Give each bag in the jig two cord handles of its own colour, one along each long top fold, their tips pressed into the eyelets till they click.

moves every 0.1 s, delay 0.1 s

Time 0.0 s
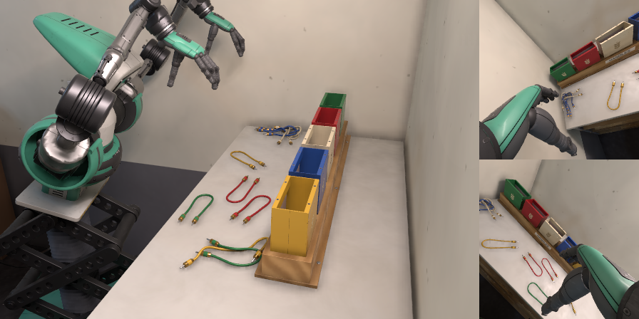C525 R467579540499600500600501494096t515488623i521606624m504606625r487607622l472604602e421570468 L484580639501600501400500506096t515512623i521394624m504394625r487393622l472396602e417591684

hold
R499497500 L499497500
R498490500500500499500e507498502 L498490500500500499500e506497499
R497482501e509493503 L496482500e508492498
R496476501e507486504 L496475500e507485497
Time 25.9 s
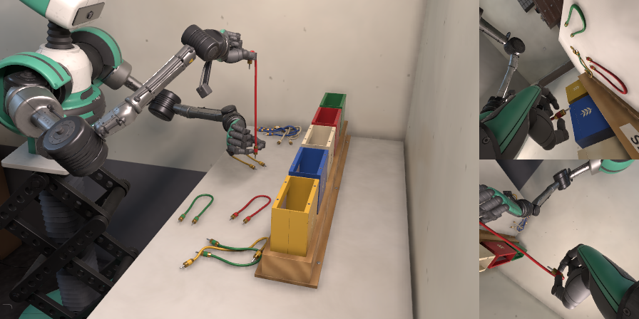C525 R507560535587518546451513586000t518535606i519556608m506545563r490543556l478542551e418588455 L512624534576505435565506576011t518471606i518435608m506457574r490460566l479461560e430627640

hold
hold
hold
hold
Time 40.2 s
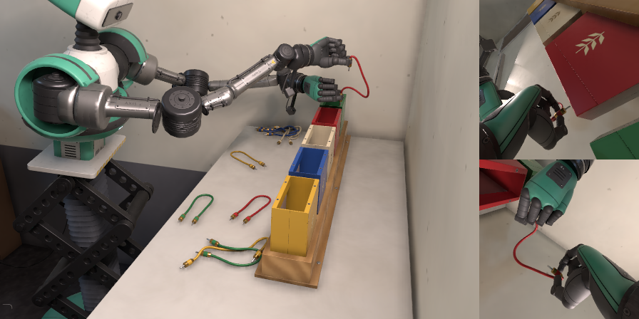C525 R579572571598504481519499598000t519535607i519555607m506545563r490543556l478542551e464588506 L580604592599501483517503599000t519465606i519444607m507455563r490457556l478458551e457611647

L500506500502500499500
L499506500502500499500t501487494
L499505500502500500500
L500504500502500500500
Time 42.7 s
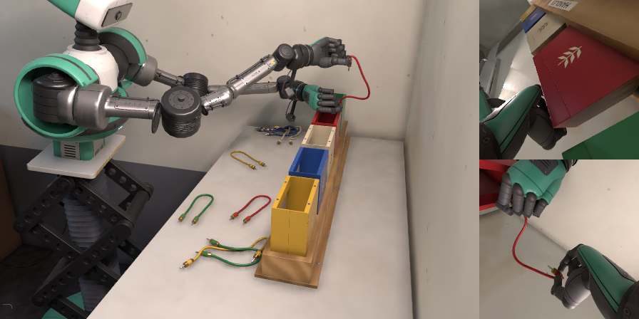C525 R579572571598504481519499598000t518535607i519555608m506545563r490543556l478542551e464588506 L580611592599502483517499599001t518465606i520443608m507455563r490457556l478458551e456614647

R498508501499500500500 L469496519t500502500i499499499e475501536
R495517502498500501500 L466491529t500504500i499495500m500500502r500501501l500501501e471497540
R493528502498500501500 L475492532t500506501i499492500m500501506r500501502l500500503
R493534502497500501500 L487494530t500504500m500502507r500502506l500501504
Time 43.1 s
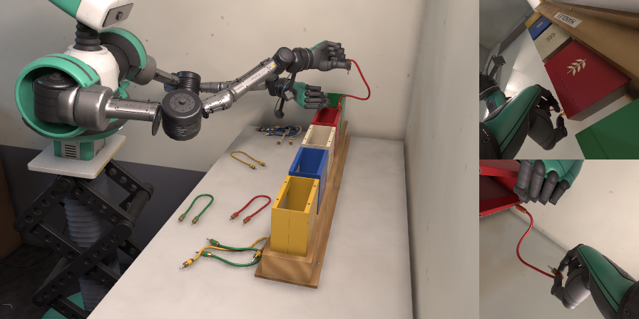C525 R578577572598504481519501598000t518535607i519555608m506545563r490543556l478542551e463592505 L567610601599502484516498599006t517468606i518440608m507455564r490458556l478458551e445614661

R495538501496500502500 L496497522m500501507r500501504l501502506
R495538501496500502500 L499498515m500500505r500502504
R495538501497500502500 L500499508m500500504r500502503l501500502
R494536502497500502500 L499498503r500501503l500500502
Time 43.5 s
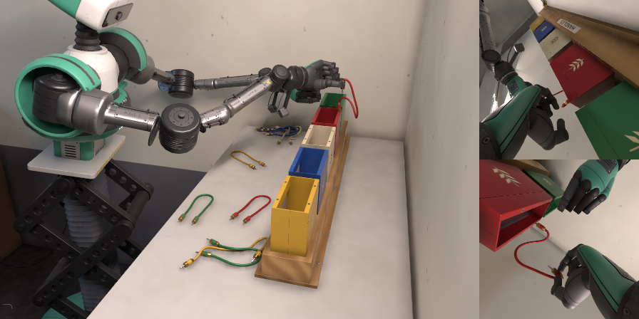C525 R575593572598506481518506598000t518535607i519555608m506545563r490543556l478542551e461600504 L566608609599502483517498599011t517471606i518435607m507457572r490460562l478460558e442614664

R496531502497500501500
R497526501497500501500
R499519500 Lr500499501
R499512500499500501500 Lr500499501l501501501
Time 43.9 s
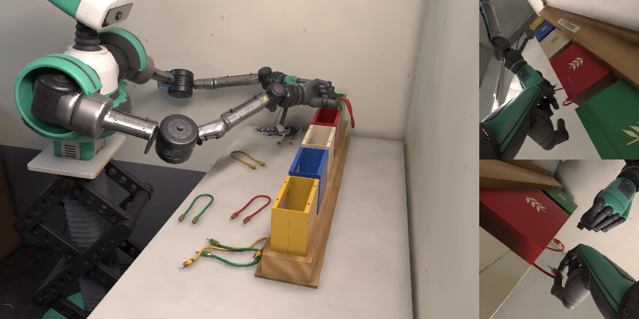C525 R574606573598507481518511598000t518535607i519555608m506545563r490543556l478542551e459606504 L565608609599502483517498599011t518471606i518435607m507457574r490461564l478460559e442614664

R499506500 Lr500499501
Lr500500501
R500500500
hold
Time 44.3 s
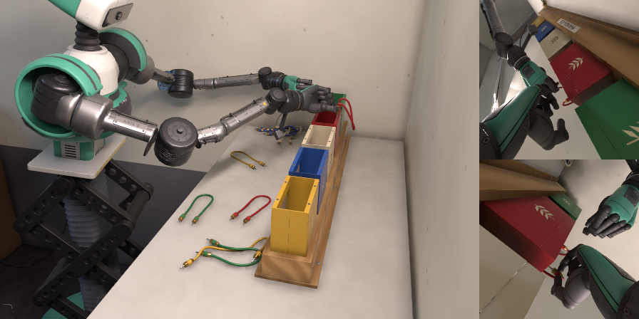C525 R574608573598507481518511598000t518535607i519555608m506545563r490543556l478542551e459606505 L565608609599502483517498599011t518471606i518435607m507457574r490460566l479461560e442614664

hold
Rt499513494
hold
hold
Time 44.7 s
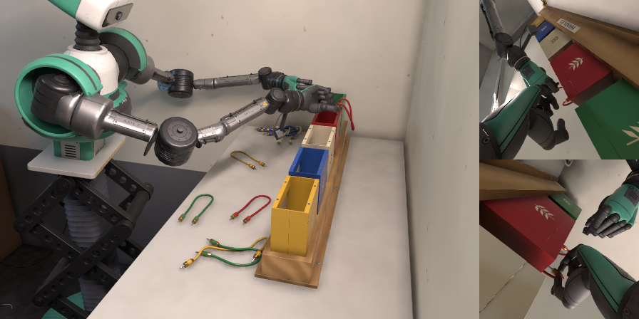C525 R574608573598507481518511598000t517535607i519555608m506545563r490543556l478542551e459606505 L565608609599502483517498599011t518471606i518435607m507457574r490460566l479461560e442614664

hold
R499502500
R499504499
R500505499
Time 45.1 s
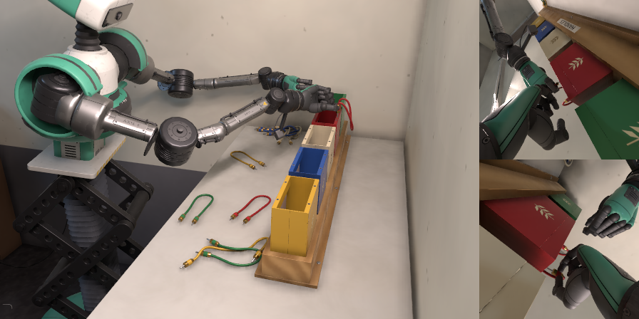C525 R574609573598507481518511598000t516535606i519556608m506545563r490543556l478542551e459607505 L565608609599502483517498599011t518471606i518435607m507457574r490460566l479461560e442614664

R500504500
R500503500
R500503500
R500503499
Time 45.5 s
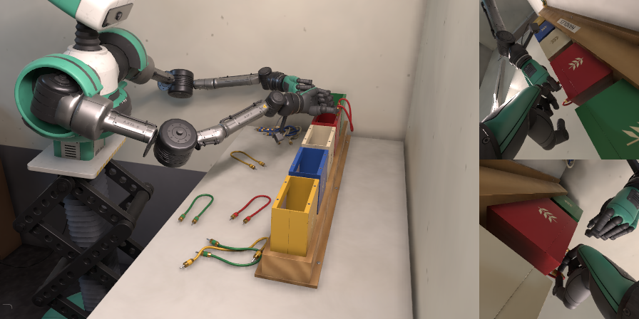C525 R574610573598507481518511598000t516535606i519556608m506545563r490543556l478542551e459607505 L565608609599502483517498599011t518471606i518435607m507457574r490460566l479461560e442614664

R500503499
R500504499
R500505499t504512495
R501506499
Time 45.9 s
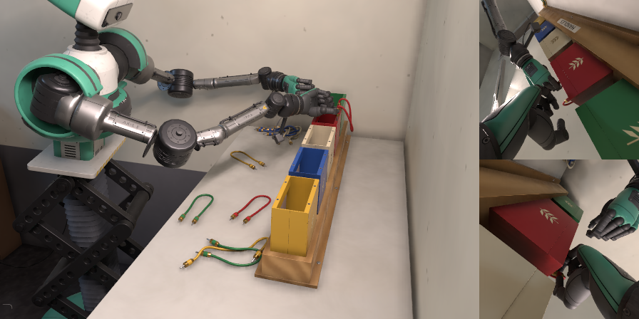C525 R574611573598507481518511598000t514536606i519556608m506545563r490543556l478542551e458608505 L565608609599501483517498599011t518471606i518435607m507457574r490460566l479461560e442614664

R501507498
R501500500500500500500
R501500499
hold
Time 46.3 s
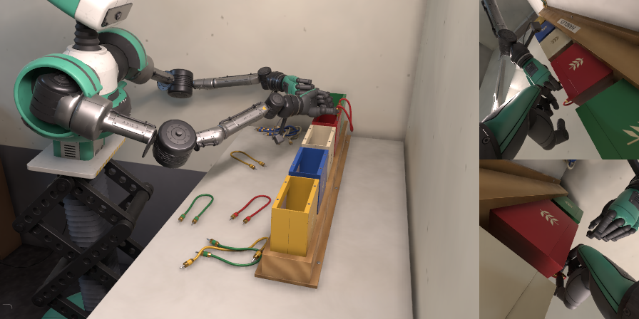C525 R574611573598507481518511598000t515535606i519556608m506545563r490543556l478542551e458608505 L565608609599502483517498599011t518471606i518435607m507457574r490460566l479461560e442614664

R500501499
hold
hold
R500501499
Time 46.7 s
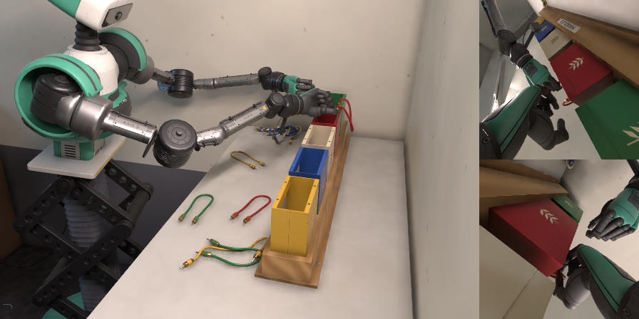C525 R574611573598507481518511598000t515535606i519556608m506545563r490543556l478542551e458608505 L565608609599502483517498599011t518471606i518435607m507457574r490460566l479461560e442614664

R500499498
R500496498
R500493499
R500491500
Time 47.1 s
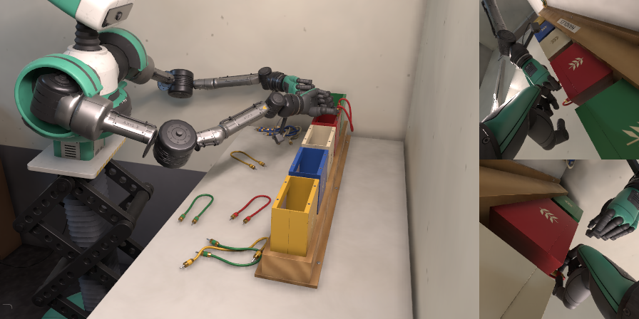C525 R574610572598507481518511598000t516535606i519556608m506545563r490543556l478542551e459607504 L565608609599502483517498599011t518471606i518435607m507457574r490460566l479461560e442614664

R499492501
hold
hold
hold
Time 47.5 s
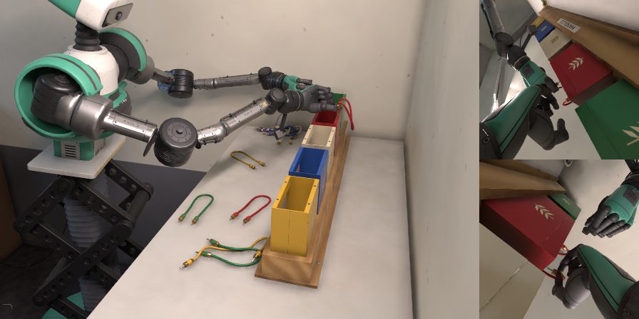C525 R574608573598507481518511598000t517535606i519556608m506545563r490543556l478542551e459606504 L565608609599502483517498599011t518471606i518435607m507457574r490460566l479461560e442614664

hold
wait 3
R500501499502501501500
R499503499506501502500
R499504500508501502500
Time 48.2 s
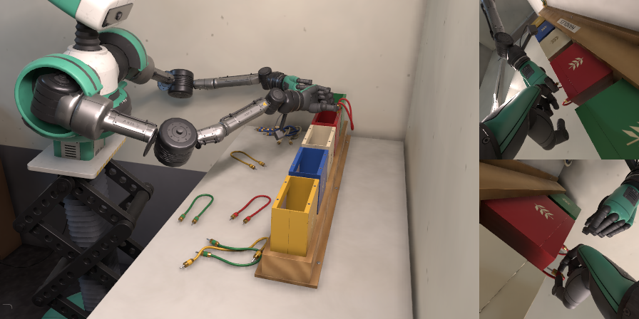C525 R574608573598508481519509598000t517535606i519556608m506545563r490543556l478542551e459607505 L565608609599502483517498599011t518471606i518435607m507457574r490460566l479461560e442614664

R499503500509500501500
R499503500506500501500
R499503500
R500503500
